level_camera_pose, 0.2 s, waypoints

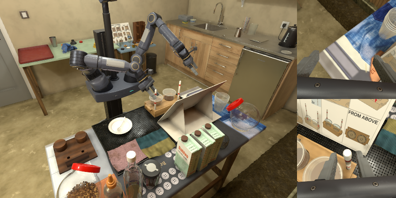R 50 611 901, 62 73 -29, -42 0 -91, 36. L 367 576 1197, 65 74 -14, -21 0 -98, 104. Base. Camera 782, 0 58 82, 100 0 0
R512653475562573471458500409036 L592644549565574486479500402104 B500500500

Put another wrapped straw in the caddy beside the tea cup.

R512652476562573471458500409036
